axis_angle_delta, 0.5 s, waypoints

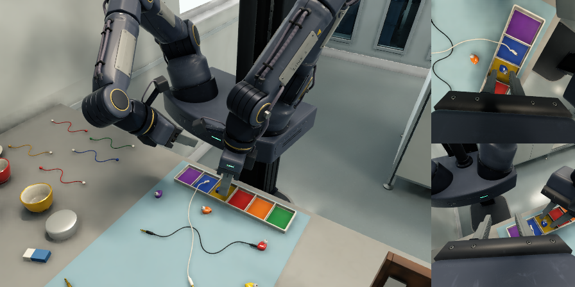R 359 117 100, -74 13 -66, 18 98 0, 50. L 364 250 26, 13 -14 -98, -89 -46 -5, 26. Camera 802 597 581, -60 -52 -61, -66 75 1

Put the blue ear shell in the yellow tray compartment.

right position: 0.0 0.0 0.0; rotation: -0.26 -0.24 0.94 0.1
left position: -0.2 0.2 7.1; gripper: 5.0
